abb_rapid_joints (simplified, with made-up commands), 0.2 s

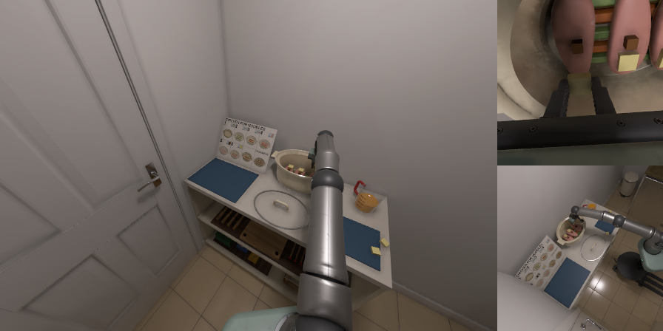R joints 22 71 -6 28 4 69 12, 750 -323 123, 18 -13 -98, 60 80 0, 29. Torso joints 565. Base. Head -5 38. Camera 19 142 740, 78 -7 -62, -9 -100 0
MoveAbsJ [22.2,70.6,-6.4,27.9,3.6,69.3,12.1], v10, fine, tool0;
g_MoveTo 29.4;
Set_torso [565.5];
Set_base [0.0,0.0,0.0];
Set_head [-5.0,38.1];

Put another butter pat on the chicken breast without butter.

MoveAbsJ [22.2,72.9,-6.4,28.2,3.5,67.2,12.2], v200, fine, tool0;
g_MoveTo 26.3;
Set_head [-4.9,37.9];
